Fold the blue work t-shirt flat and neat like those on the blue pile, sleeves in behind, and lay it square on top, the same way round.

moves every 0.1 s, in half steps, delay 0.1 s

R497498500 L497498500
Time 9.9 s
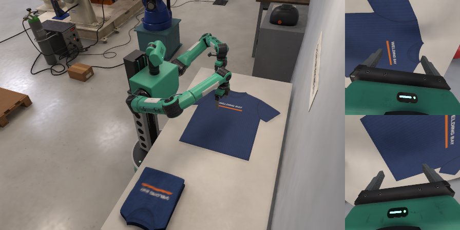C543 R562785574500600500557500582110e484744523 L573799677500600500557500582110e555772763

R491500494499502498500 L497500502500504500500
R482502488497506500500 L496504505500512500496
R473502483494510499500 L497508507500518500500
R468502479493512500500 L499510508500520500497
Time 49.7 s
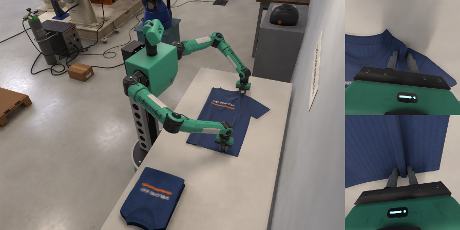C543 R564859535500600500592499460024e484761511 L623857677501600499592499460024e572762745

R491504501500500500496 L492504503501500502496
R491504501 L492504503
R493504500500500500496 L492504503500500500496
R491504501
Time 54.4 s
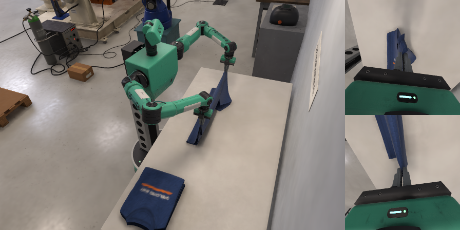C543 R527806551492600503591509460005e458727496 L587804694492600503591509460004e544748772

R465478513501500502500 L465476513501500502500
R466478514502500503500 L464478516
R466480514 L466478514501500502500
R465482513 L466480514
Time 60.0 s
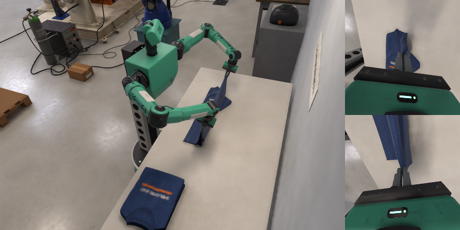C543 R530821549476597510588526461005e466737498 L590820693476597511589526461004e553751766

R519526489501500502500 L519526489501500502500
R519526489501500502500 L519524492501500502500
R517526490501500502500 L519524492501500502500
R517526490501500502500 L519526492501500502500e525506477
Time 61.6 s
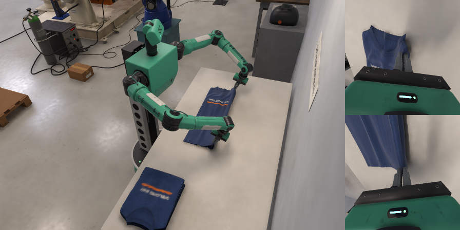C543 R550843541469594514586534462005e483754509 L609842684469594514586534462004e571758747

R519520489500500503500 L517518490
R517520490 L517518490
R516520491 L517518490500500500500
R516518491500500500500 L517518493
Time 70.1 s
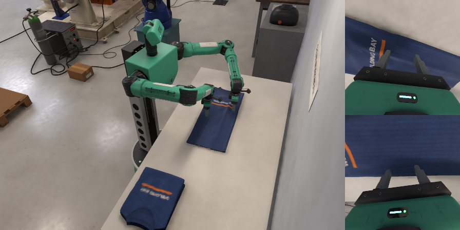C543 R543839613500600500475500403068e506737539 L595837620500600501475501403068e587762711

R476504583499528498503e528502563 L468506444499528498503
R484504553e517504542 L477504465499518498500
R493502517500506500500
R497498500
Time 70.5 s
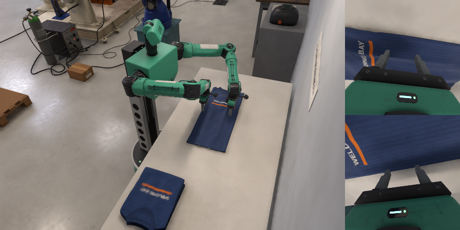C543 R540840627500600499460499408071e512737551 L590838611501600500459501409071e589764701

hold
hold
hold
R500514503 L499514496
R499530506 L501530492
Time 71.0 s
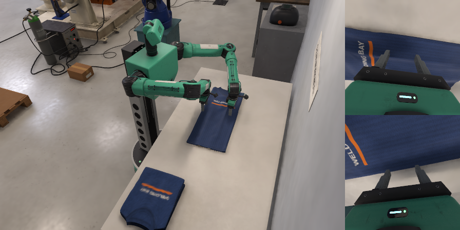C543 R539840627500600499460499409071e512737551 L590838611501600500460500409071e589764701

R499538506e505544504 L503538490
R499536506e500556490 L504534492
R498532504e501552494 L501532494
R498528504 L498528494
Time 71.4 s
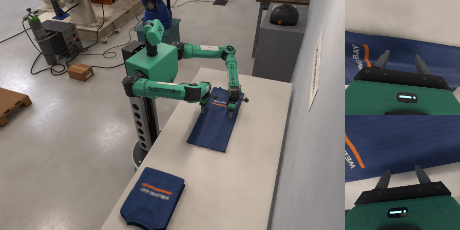C543 R540847628500600499460499409071e513745552 L591845609501600500460501408071e589767699

R497524502 L499526496
R497524502e499536498 L499526498
R498520501e495542489 L499520498
R497520500e495540493 L499518498
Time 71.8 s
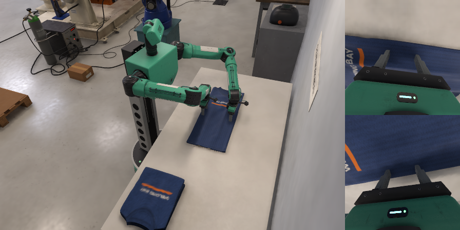C543 R540853629500600499460499408071e513752552 L591851608501600500460501408071e588770697

R499518498e497524495 L497514500
R497516500 L496516501
R497514500 L497514500
R497510500 L499508498500500500497
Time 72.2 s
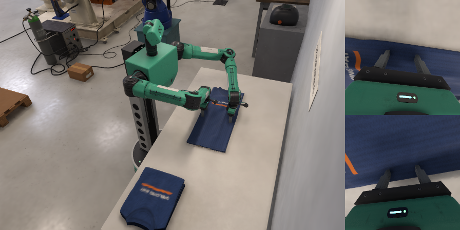C543 R540857629500600499460500409071e513758551 L591855608501600500460501408071e588772696

R497506500 L497506500
hold
hold
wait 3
R497504500500500500490 L498504501500500500494
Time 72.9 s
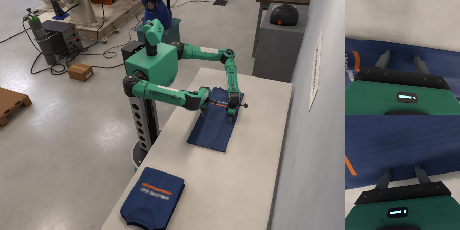C543 R540858629500600500460500409070e513758552 L591856608501600500460500408068e588773696

R497504500500500500490
hold
R496504498500500500503 L497502500
R496504498500500500497 L497502500500500500495
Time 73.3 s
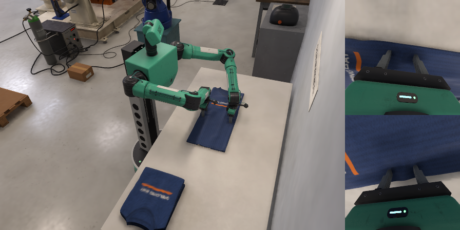C543 R540858629501600500460500409061e513759551 L591856608501600500460500408063e588773696

hold
hold
hold
R497504500498500501495 L498504501500500500495
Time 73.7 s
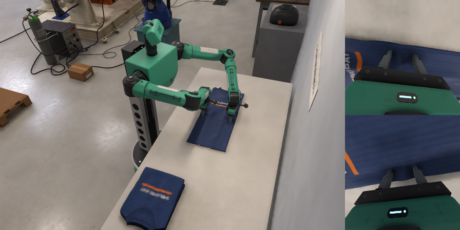C543 R540858629501600500460500409058e512758551 L591856608501600500460500409058e588773696

hold
R497504500500500500500
hold
R496504498500500500495 L498502501500500500495
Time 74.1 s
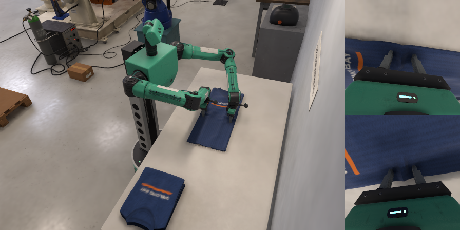C543 R540858629501600500460500408053e513758552 L591856608501600500460500409053e588773696

hold
hold
hold
R497504500500500500494 L497504500500500500494
hold
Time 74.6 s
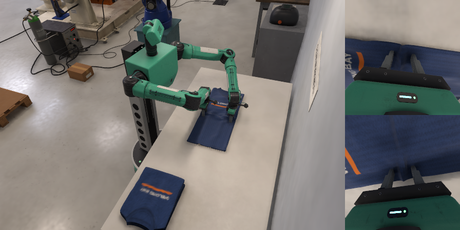C543 R540858629501600500460500408049e512758551 L591856608500600500459500409049e588773696

hold
hold
R497504500500500500495 L498502501500500500495
hold
hold
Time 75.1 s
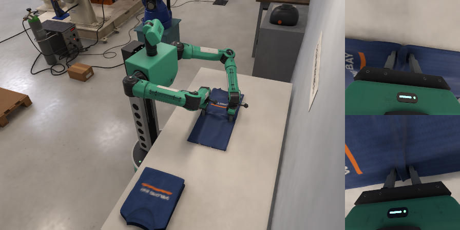C543 R540858629501600500460500408039e513758551 L591856608500600500459500409038e588773696

hold
R498504497498500501495 L497504500500500500495
hold
R497506500500500500500
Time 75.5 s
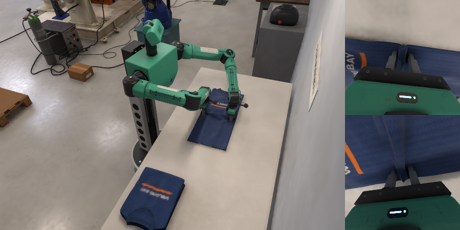C543 R540858629500600500460500408034e513758551 L591856608500600500459500409034e588773696

hold
R496504498500500500494 L498504501500500500495
hold
hold
hold
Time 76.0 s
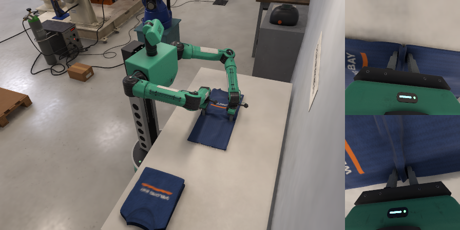C543 R540858629501600500460500408028e513758551 L591856608500600500459500409029e588773696

R497506500500500500495 L497504500500498500494
hold
hold
hold
R496504498500500500494 L498504501500500500495
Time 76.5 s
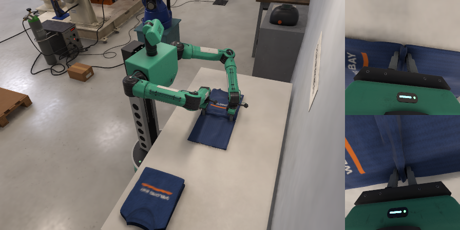C543 R540858629501600500460500408024e513759551 L591856608500600500460500408023e588773696

hold
hold
hold
R497506500500500500495 L497504500502500499495
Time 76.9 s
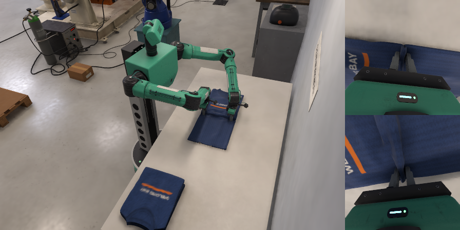C543 R540858629501600500460500408019e512758551 L591856608500600499460500408019e588773696

hold
hold
hold
R497504500498500501495 L498502501500500500495
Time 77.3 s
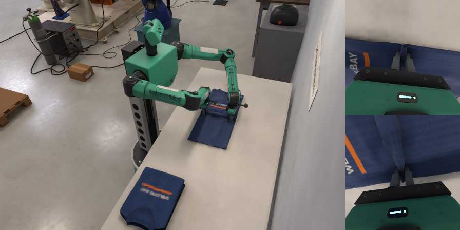C543 R540858629501600500460500408015e513758551 L591856608501600500460500408015e588773696

hold
R496506498500500500500
hold
R498504497500500500494 L498504501500500500495
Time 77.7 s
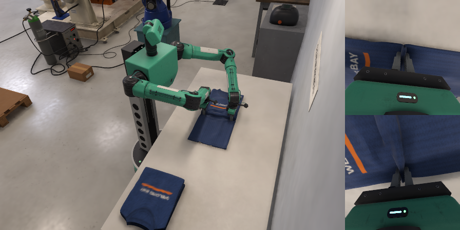C543 R540858629501600500460500408012e513758552 L591856608501600500460500408011e588773696

R499504498500500500494
R497506500
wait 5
R496496498 L499496498
R496488498 L500486500
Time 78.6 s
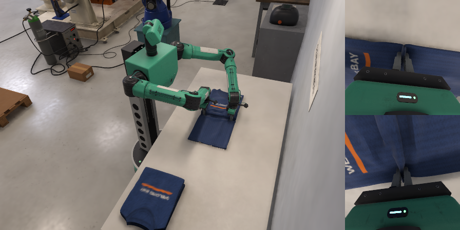C543 R540858629501600500460500408009e513758552 L591856608501600500460500408009e588773696

R497480500 L499478498
R496474501 L497472500
R496470501 L497470500
R496468501 L498468501e503484498
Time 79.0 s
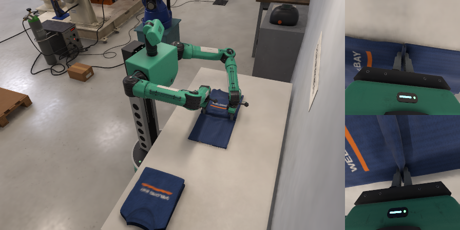C543 R540855629500600499460500408008e512756551 L591852608501600500460500408008e588771697

R497466500 L500466500e504478499
R497464500 L499462498
R497458500 L497456500
R497452500 L497452500
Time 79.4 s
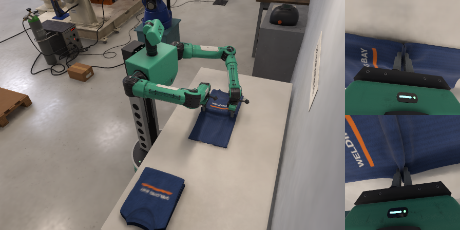C543 R540848629501600500460500408008e512752549 L592846608501600500460500408008e589767697

R498448501 L497448500
R497446502 L499446498
R496444501 L499442498
R497442500 L498442501
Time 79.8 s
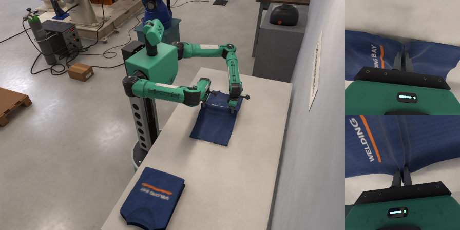C543 R540837629501600500460500408008e511746548 L592835608501600500460500408008e589763699

R497440500 L497440500
R497438500 L499438498
R497438500 L499438498
R497440500 L497438500e502470496
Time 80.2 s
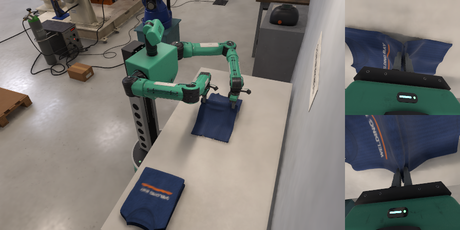C543 R540825629501600499460500408008e510739546 L592823608501600500460500408008e590758700

R496442501 L497438500
R496442501 L497442500
R497442500 L497444500
R497446500 L499446498
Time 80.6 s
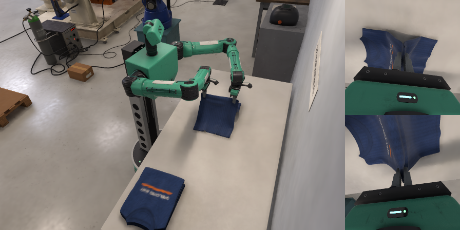C543 R540812629501600499460500408008e509732545 L591810608501600500460500408008e590752701

R497450500 L499448498
R496452501 L497450500
R498450501 L497450500
R497450500 L497452500e500474493
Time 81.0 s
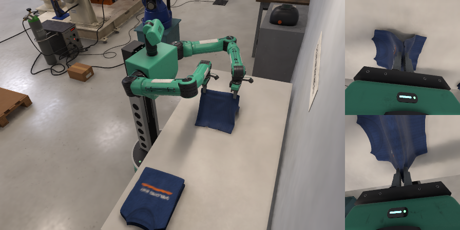C543 R540802629501600499460500408008e507726544 L592800608501600500460500408008e590748701

R497452500 L497452500
R496452501 L496452498
R496454501 L496452498
R496454501 L497452500
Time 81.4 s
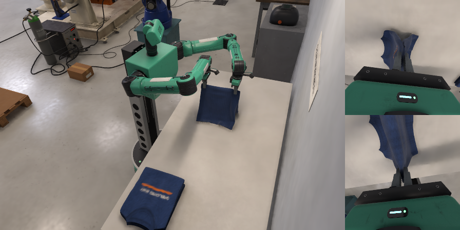C543 R540792629501600499460500408008e505721544 L591790608501600500460500409008e590743700

R497454500 L497452500
R497454500 L497454500
R496454498 L497454500
R497454500 L497456500
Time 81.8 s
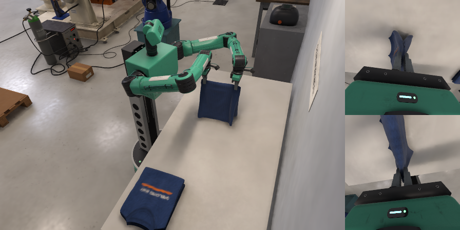C543 R540782629501600499460500408008e504717544 L591780608500600500459500409008e590739700

R496456501 L497456500
R496458501 L497456500
R496458501 L497456500e497474492
R497458500 L497456500e497476492
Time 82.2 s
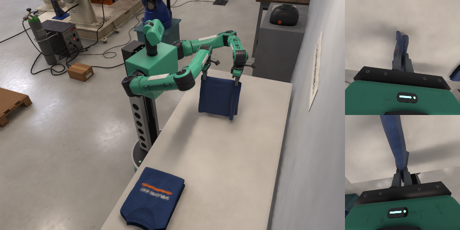C543 R540773629501600499460500408008e502712544 L591772608500600500459500409008e589736699

R497456500 L496456498
R496460501 L496460498
R494476499 L497474500
hold
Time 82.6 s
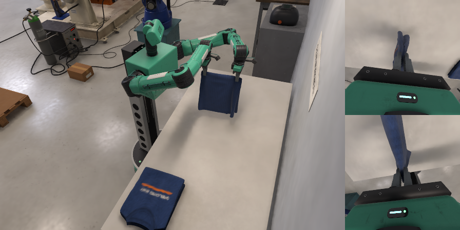C543 R540765629501600499460500408008e500709545 L591763608500600500459500409008e589732698

R497498500
hold
hold
hold
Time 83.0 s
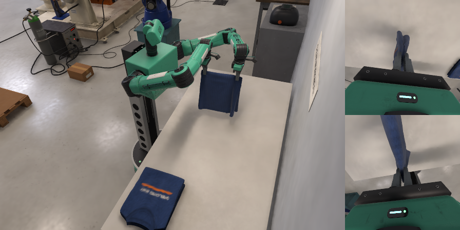C543 R540764629500600499460500408008e500708545 L591762608500600500459500409008e589731698

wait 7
Le505520489
Le508540484
Le509550481
Le507548483
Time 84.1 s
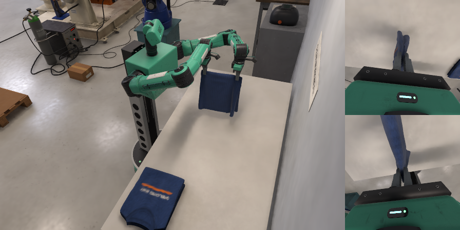C543 R539764629501600499460500408008e500708545 L591762608500600500459500409008e589735696

R495498496 L496498498500498500500e505542477
R490496490501494502500 L493496497500494500500e502516489
R486494483503490500500 L490494497503490500500e500496493
R483492476503488500500 L489492495502488499500e499488496
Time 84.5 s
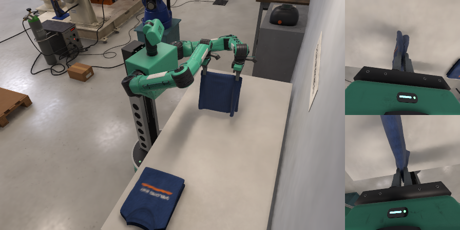C543 R539764628500600499461500408008e500708544 L591762608500600499461500408008e590743694

R480496472500488500500 L488494494500486500500
R480496468500486500500 L489494495500484500500
R478496469500484500500 L488494497500484500500
R478494462500482500500 L485494496500484500500
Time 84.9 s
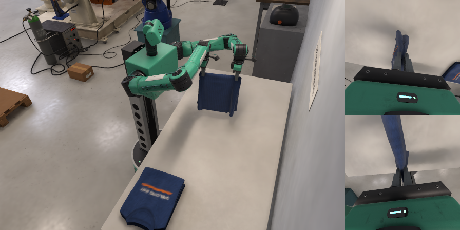C543 R536763623500600500470500405008e497709538 L590761607500600500470500404008e590741693

R477494460498482501500 L484494494500482500500
R474494457500480500500 L483494493500480500500
R475494454500478500500 L481492494500478500500
R474494450500478500500 L478492493500478500500
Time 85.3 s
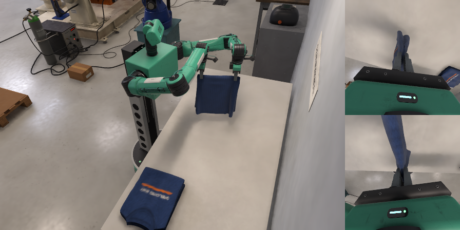C543 R532762615500600500483500401008e493711530 L587761606500600500483500401008e590740692

R473492448498476501500 L478492493500476500500
R474492447500474500500 L475494493500474500500
R475492444500474500500 L474492494500474500500
R475494441501474502500e459514453 L471492494500474500500
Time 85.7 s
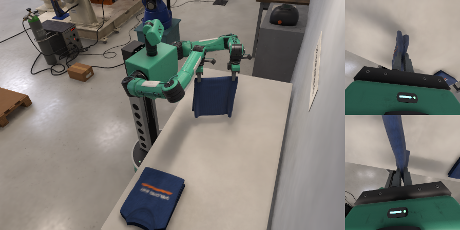C543 R527761604500600500500500400008e486714520 L583760605500600500501500400008e590739690

R474492440500472503500e457514454 L470490492500472500500
R476492439498472501500 L467492492500472500500
R476492439500472500500 L464492491500472500500
R479492436500470500500 L461492491501470502500
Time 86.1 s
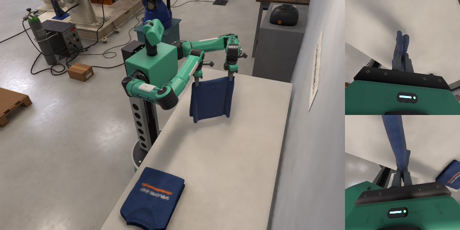C543 R523760591500600500520500402008e477717511 L577758603501600500520500402008e590738688

R480492434500468500500 L459490490501468502500e498486484
R480492434500468500500 L459490490500468500500e497484482
R482492434498468501500e442502467 L456490490500468500500e500486483
R483492436498468501500e440492471 L453492489500468500500
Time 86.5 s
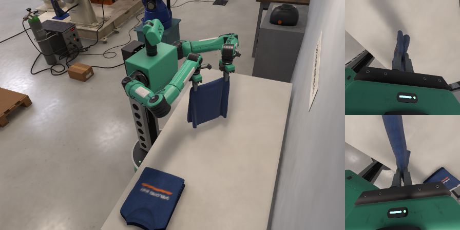C543 R519759577500600501541501409008e467722502 L570757601500600500542500409008e590735685

R485490434500468500500e442504470 L452490488500468500500
R486490436500468500500e451516473 L451490486500468500500
R490490434500466500500e450504479 L448490483500466500500
R491492435500466500500e448496483 L447492484500466503500
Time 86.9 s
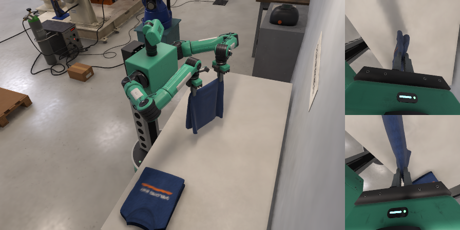C543 R516757563500600501561501421008e455722496 L560755598501600500562500421008e589732680

R490492438499466498500 L444492483500466503500
R493490441497466500500e461506486 L443490482500466500500
R495490442498466501500e461494491 L442490480500466500500
R495494442500466500500e464500491 L440494479500466500500
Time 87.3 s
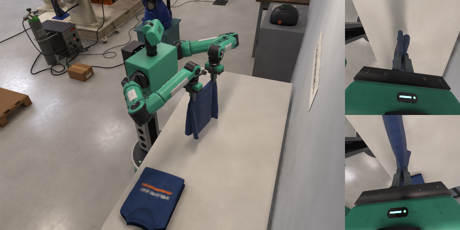C543 R515756550500600500579500439008e444722493 L549754594501600500579500439008e587728673

R497498444500464500500e470512489 L439498477500466500500
R498498445500464500500e476516490 L438498475500466503500
R498498450500466500500e477504495 L439498473500466503500
R501498453497466500500e475496496 L439498473500466500500
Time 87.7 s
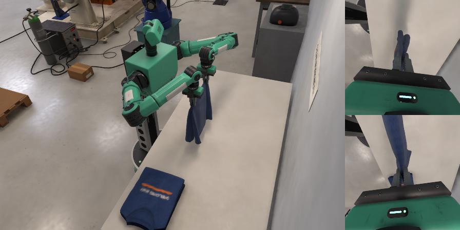C543 R514755537500600501592501461008e437723491 L536754589500600501592500461008e584723664

R500496456497466500500e480498497 L437498471500466500500
R501496457500468500500 L437498471498466501500
R503498459500468500500 L440500467498468501500
R501500460499468498500 L441500466500468500500e468474449
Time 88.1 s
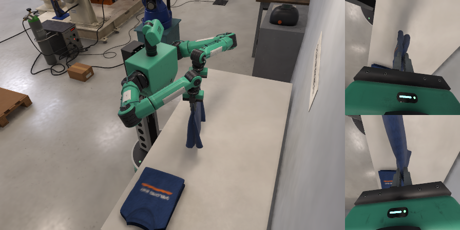C543 R515755527500600501599501484008e433724490 L523754582500600500599500485008e579718653

R502498464499468498500 L440498464500468500500e466474448
R501496467498468501500 L441496466498470501500e465478451
R501498470498468501500e496496501 L443498465498470501500e464482452
R502498472500470500500e490486503 L446498465500470500500
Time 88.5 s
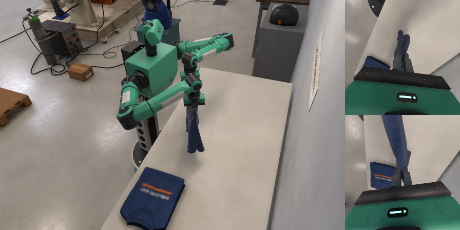C543 R515755518500600500600500507008e431726489 L511754574501600501600499508007e572712642

R501496474499470498500e491492501 L446498462500470500500
R500496476499472498500 L448498461498472501500
R501498477500472500500 L449500463498472501500
R500498480500474500500 L452498463498474501500
